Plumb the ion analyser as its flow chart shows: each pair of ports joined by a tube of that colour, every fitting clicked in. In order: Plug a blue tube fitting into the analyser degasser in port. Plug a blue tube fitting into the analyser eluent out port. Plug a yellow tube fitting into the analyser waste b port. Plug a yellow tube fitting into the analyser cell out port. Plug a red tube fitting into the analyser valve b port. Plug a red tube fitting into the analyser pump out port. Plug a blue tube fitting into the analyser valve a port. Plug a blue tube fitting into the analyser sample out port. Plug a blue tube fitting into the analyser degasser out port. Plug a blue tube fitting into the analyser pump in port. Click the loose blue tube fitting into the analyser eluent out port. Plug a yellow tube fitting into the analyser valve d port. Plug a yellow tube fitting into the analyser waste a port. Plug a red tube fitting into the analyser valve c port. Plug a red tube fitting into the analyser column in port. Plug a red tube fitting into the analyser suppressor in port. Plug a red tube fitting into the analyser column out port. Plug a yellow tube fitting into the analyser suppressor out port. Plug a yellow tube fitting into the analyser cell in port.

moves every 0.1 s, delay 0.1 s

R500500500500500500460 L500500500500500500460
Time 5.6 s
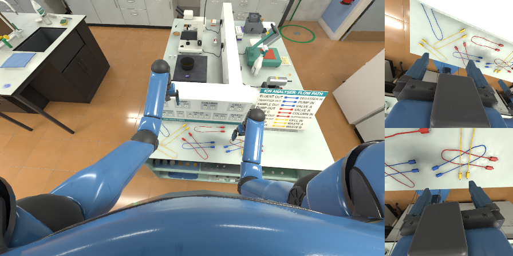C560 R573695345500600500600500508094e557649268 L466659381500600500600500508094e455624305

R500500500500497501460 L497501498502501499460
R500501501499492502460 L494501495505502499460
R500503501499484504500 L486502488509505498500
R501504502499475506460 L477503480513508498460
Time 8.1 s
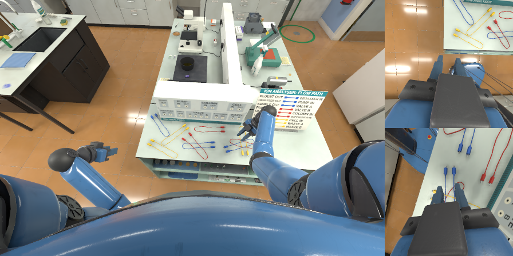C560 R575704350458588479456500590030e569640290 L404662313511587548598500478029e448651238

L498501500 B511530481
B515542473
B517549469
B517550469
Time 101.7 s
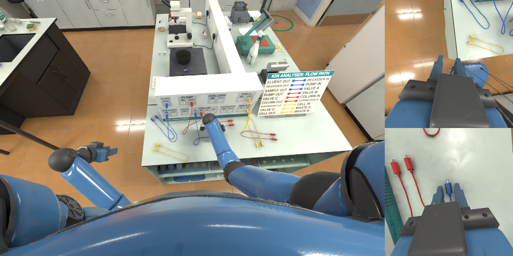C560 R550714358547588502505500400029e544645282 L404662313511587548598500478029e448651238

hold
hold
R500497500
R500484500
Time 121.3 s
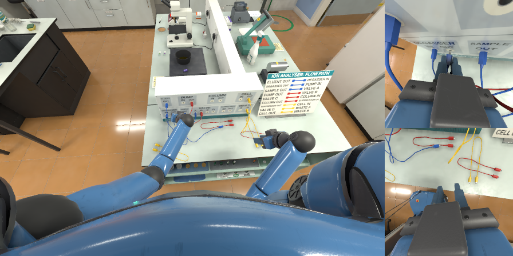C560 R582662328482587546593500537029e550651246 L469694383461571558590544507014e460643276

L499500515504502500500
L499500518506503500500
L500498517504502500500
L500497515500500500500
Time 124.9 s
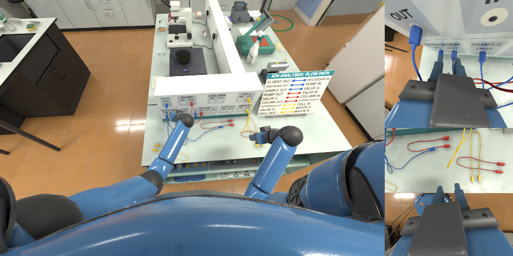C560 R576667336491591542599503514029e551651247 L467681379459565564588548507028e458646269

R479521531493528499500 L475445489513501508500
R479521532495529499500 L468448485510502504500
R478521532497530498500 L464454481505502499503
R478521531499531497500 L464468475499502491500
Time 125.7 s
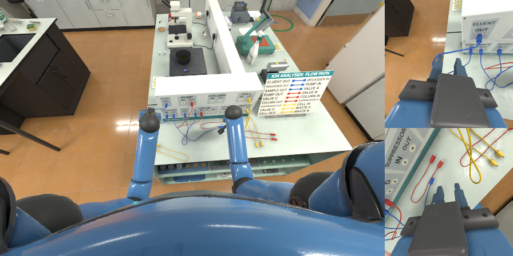C560 R559686362528592527574497433029e551650267 L441655360476570568595531502030e447651251

R481527529505528494500 L463504452486507488500
R483528524506524495500 L459505450488506491500
R485528518506519495500 L459506449490506492500
R491523510504512497500 L459509450493506493500
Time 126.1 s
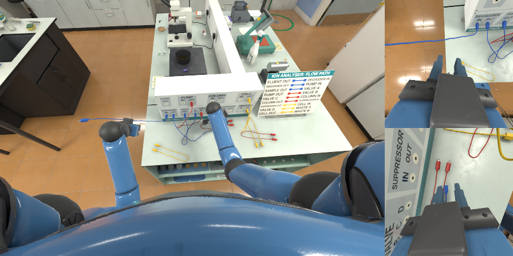C560 R551698374545587519542498409029e544644283 L425657339496584555598513486031e444651242

R496516505502506499500 L460510453495505494500
R500509502 L465509460496503495500
L470508467497502496500
L478507476498501497500
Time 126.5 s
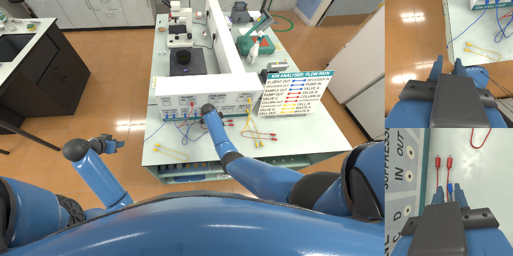C560 R549704376549586517534499406029e541641290 L409660320508586550598503478031e447651238

L485505485499500498500
L492503493
hold
hold
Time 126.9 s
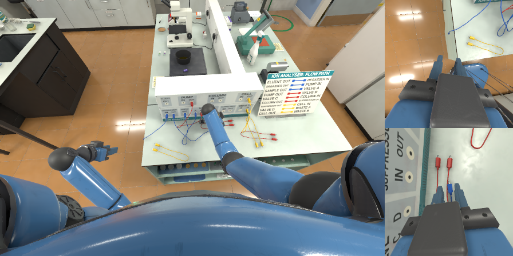C560 R550704376549586517535499406029e542641290 L404662314511586549597500478031e448651238

hold
R500502500
R500511500500503500500
R500519500501505500500
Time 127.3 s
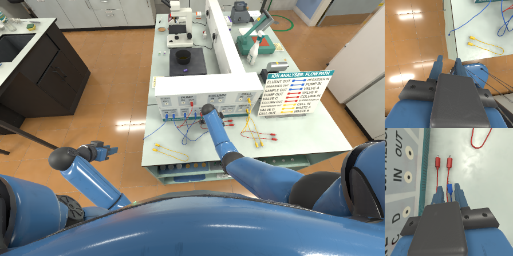C560 R549706376549586516533499406029e541640291 L404662315511587549598500478031e447651238

R500520500501504500500
R500517500
R500510501
R500504500
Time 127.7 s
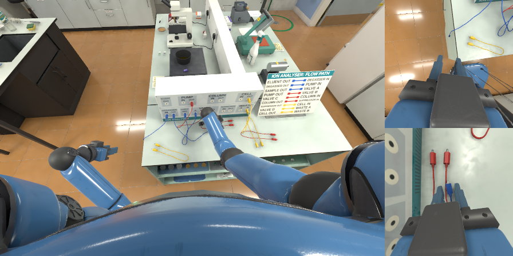C560 R550713376550585515529500404029e541639294 L404662314511587549598500478031e448651238

hold
hold
R500500500500500500472
R500500500
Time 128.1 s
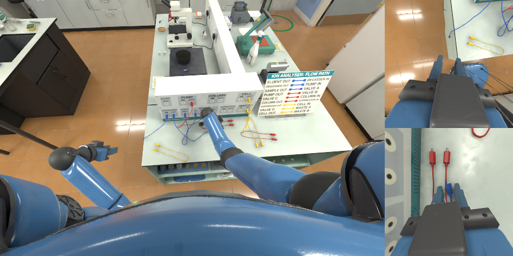C560 R550714376549586515530500404029e540638294 L404662315511587549598500478031e448651239

hold
hold
hold
hold
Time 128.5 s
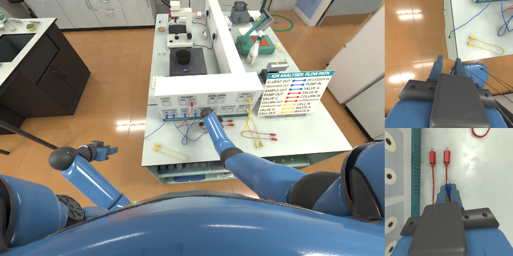C560 R549714376549586515530500404013e540638294 L404662315511587549598500478031e448651238

R500497500
R500484500
R500473500
R500480499
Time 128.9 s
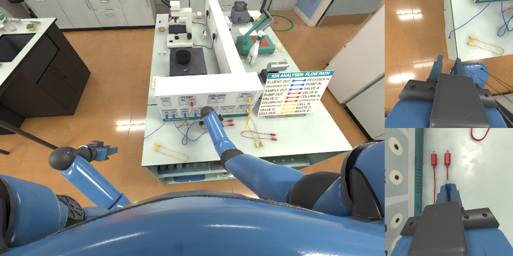C560 R549709376549586515530500405013e541639293 L404662314511587549598500478031e448651238

R501493499
hold
R500500501
R498499500500499501500 L500500500
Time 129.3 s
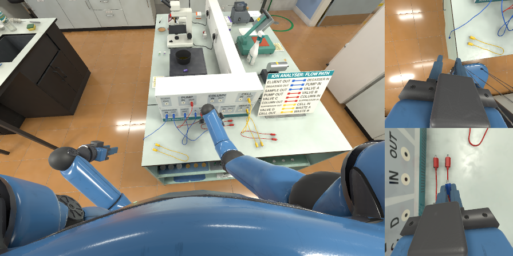C560 R550706376549586515529500404013e541640292 L404662315511587549598500478031e448651239

R492495499499496501500
R483489497499491502500
R469479495499482504500
R456471492498474504500
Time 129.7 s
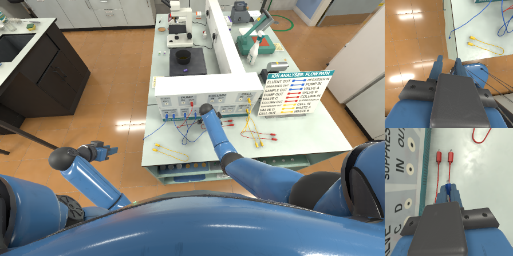C560 R544702375545587519540500408013e541641289 L404662314511587549598500478031e447651238

R449466491497469503500
R446464492498466503500
R445464495499465502500
R444464497500464500500
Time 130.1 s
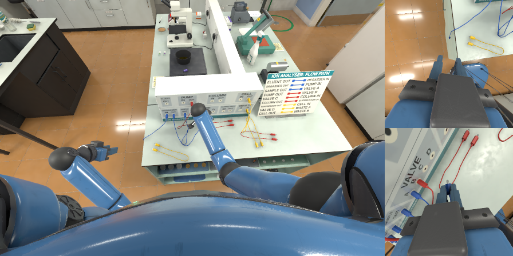C560 R518685372525590537582501443013e538645279 L404662315511587549598500478031e448651239

R444465502502464500500
R444466508505465500500
R450471516506469499500
R459478521506474499500
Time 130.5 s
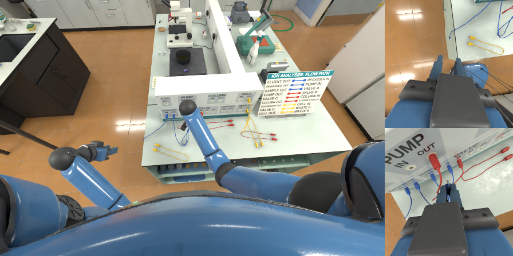C560 R497672374506587548599501486013e534644280 L404662315511587549598500478031e448651238

R473487519505483500500
R486493515503492500500
R495496509502497500500
R499498503501499501500
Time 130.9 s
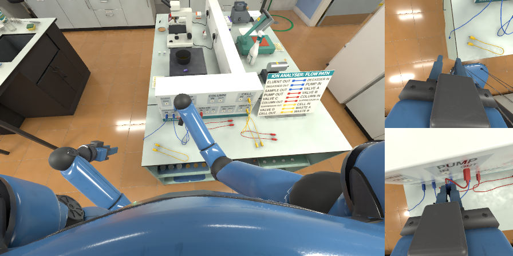C560 R487667381496584554600500508013e530641285 L404662314511587549598500478031e448651238

hold
hold
R500501503
R500501508500500499500
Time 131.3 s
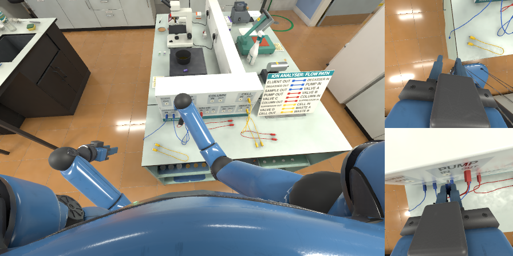C560 R487667382495584554600501508013e530641285 L404662315511587549598500478031e448651238

R499501512
R499500513502500500500
R499501513505500500500
R499499515506500501500
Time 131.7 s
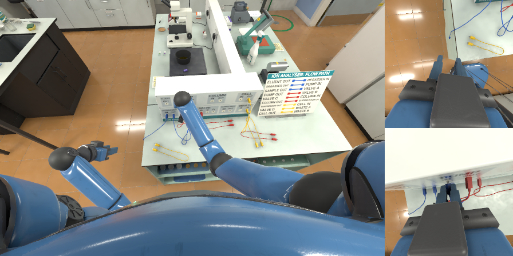C560 R486668386496584555600500508013e529639288 L404662315511587549598500478031e448651239

R499499514503500501500
R499498512500500500500
R500498506499501500500
R500498498498501500500
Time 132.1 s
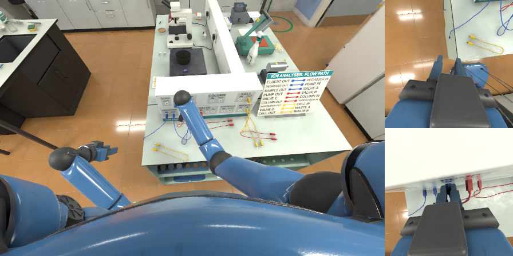C560 R486668389496584555600499508013e528638291 L404662315511587549598500478031e447651239

R500498495
hold
hold
hold
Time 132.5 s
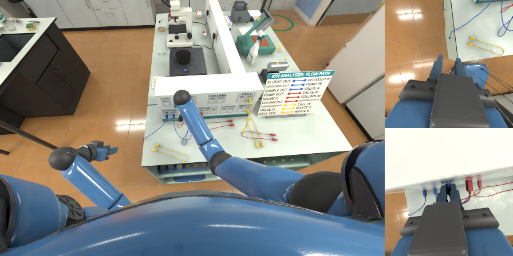C560 R486668387496584554600500507013e528638288 L404662314511587548598500478031e448651238

R500498502501500500500 L499504501499496496505
R500499506 L498510503499491492500
R500499507502500500500 L497518506498484486500
R500499506 L497526510496479480500
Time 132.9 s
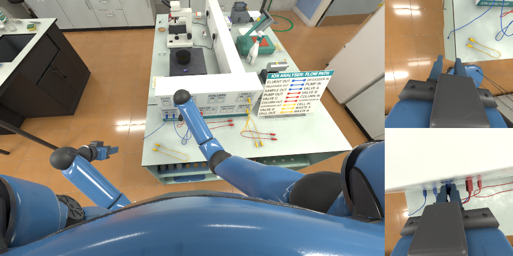C560 R486668388496584554600500508013e528638291 L403665316514586549599491487034e447651240

R500498502501500501500 L496530514494475476500
R500498499500500500515 L495531514493474475500
R500498498500500500500 L495530512492474476500
R500497498 L496529510491474476500
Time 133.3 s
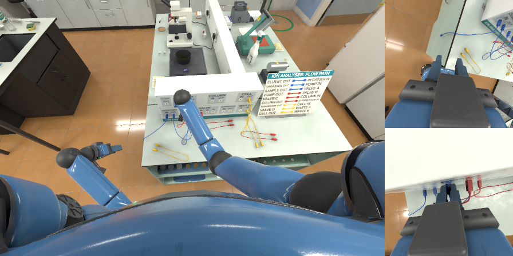C560 R486668387496585553600500508013e528638289 L401680321528583548583454531036e443651242

R501488493 L496528509490474476500
R503478487500500500516 L495528510489474476500
R513475479500498499500 L495528510488475476500
R526476474500495499500 L495528510487476476500
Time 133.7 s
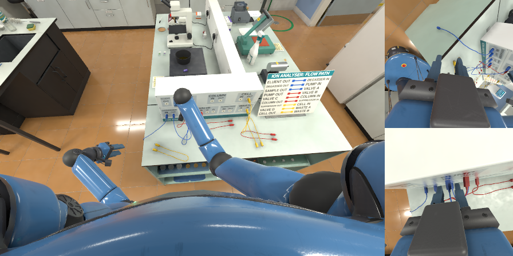C560 R489660382496584554600499509030e530640287 L399693326540578548543438566036e437651248

R541483469499492498500 L495527511486476476500
R552491466498490497500 L496527510485476477500
R557498466498489497500 L496526509484476477500
R558502466499489497500 L496525509484477477500
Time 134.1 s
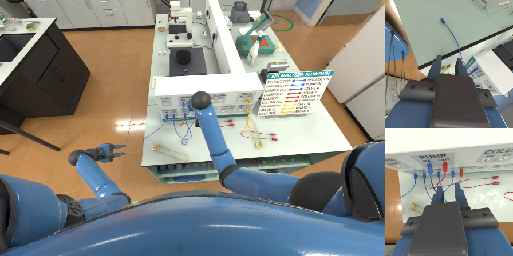C560 R506655370491585552598497521030e538645279 L397704330550573547499447585036e431649252

R558504466499490497500 L495525510483477478500
R558506467498492498500 L495524509481478478500
R558506468498494499500 L496521507482481480500
R559507468498495499500 L496517506484484484500
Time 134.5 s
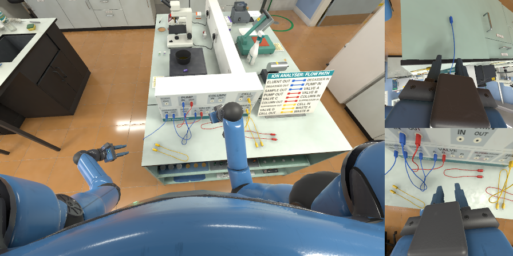C560 R535657353486586548593495536030e551651259 L395716335559566546452483586036e417644263

R559507467498497500500 L498511504489489489500
R559507467498498500500 L499506502493493493500
R560507467498500501500
R559507468499501502500 L500500500
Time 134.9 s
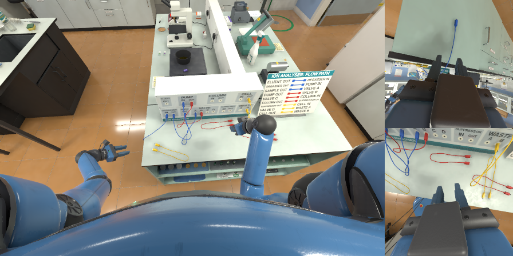C560 R560660339483587546592497539030e552651247 L394719336562564545441500580036e412641267

R553506472499502502500
R545505476499502501500
R532505483
R520503489500501500500
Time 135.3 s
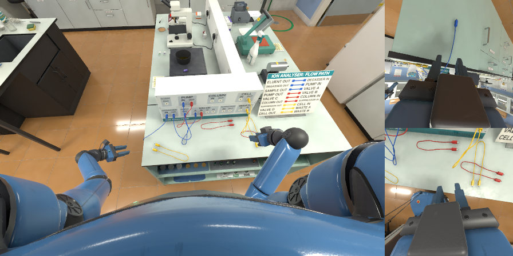C560 R579662329482587546593500538030e550651246 L394719336562564545441500581036e412641267

R510501495
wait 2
R500500500 L500500500
hold
R500504500e501503501 L500503500e500503500
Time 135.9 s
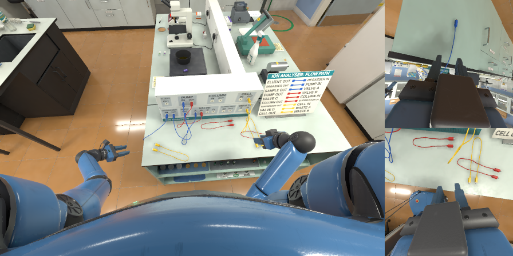C560 R582662328482587546593499537030e550651246 L394720336562564545441500581036e412641267

R500509500e501509501 L500509500e500509500
R500515500e501516501 L500516500e500516500
R500521500e500520500 L500521500e499519501
R500526500e499521499 L500525500e497518503
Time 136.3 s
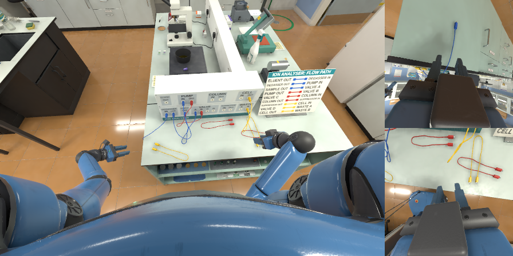C560 R582662328482587546593500537030e550651246 L394720336562564545441500581036e412641267

R500525500e499520499 L500524500e497518503
R500521499e500520500 L499521500e499519501
R500519499e501520501 L499520500e500520500
R500519499e501521501 L500519500e500521500
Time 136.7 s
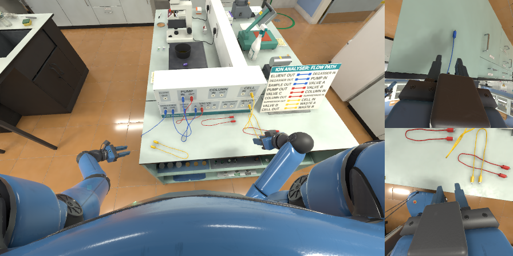C560 R582664328482587546593499537030e549651245 L394721336562564545441500581036e411640268

R500520500e501521501 L500519500e501521499
R500522500e500521501 L500521500e500520500
R500521500e501521501 L500521500e500521500
R500520500e501521501 L500520500e501522499
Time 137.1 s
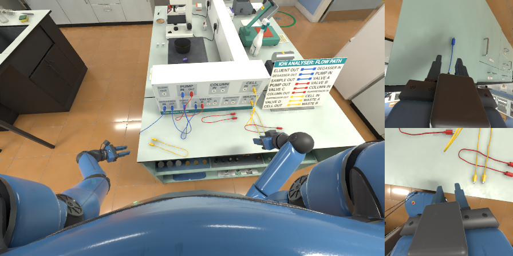C560 R582664328482587546593499537030e549651245 L394721336562564545441500581036e411640268

R500520500e501521501 L501520500e501521499
R500520500e500520501 L500521500e500520500
R500519499e501520501 L500519500e501521499
R500515500e502521503 L500515500e504523497
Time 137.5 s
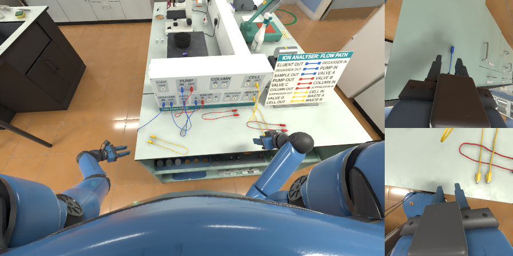C560 R582664328482587546593500537030e550652245 L394721336562564545441500581036e411641268

R500509500e503515504 L500509500e504517497
hold
hold
hold
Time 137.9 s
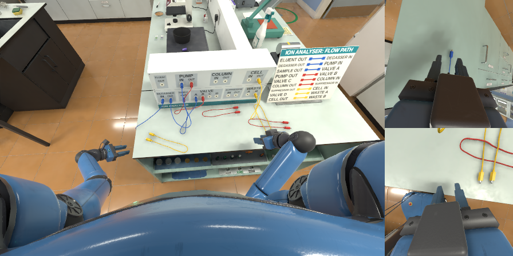C560 R582662328482587546593500537030e550651246 L394719336561565545441500581036e412641267

hold
L504504503500498500491
L510509508499496501500
L518516515499492501500
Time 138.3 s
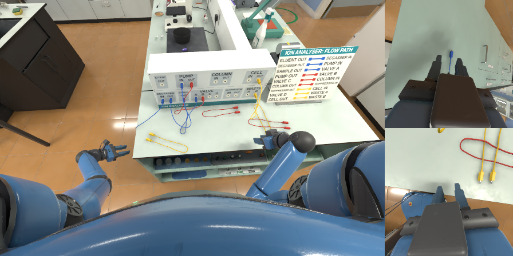C560 R582662328482587546593499537030e550651246 L395720337561564546440500580036e413641267

L523520522499489502500
L527521524498489502500
L526519525498490501500
L520512520499493501500
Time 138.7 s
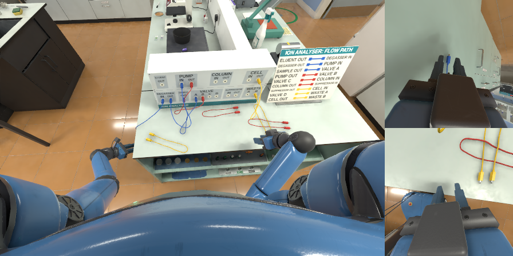C560 R582662328482587546593499537030e550651246 L406729347552567552429501570027e420643269

L513506513500496501500
L506502506
hold
L500500500
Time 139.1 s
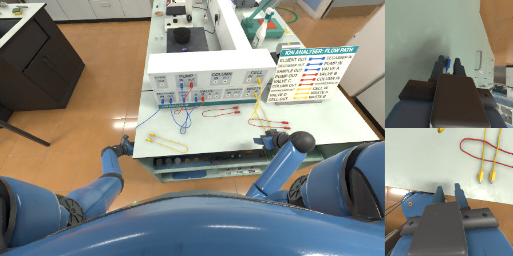C560 R582662328482587546593499537030e550651246 L411732352549568555425500566027e422643270

hold
L501500501
L505500507
L510500513
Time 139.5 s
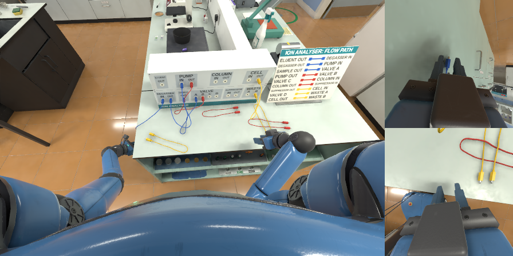C560 R582662328482587546593499537030e550651246 L411732352549568555425500566027e422643270

L511499513
L509500511
L509499510
L509499510501499500473
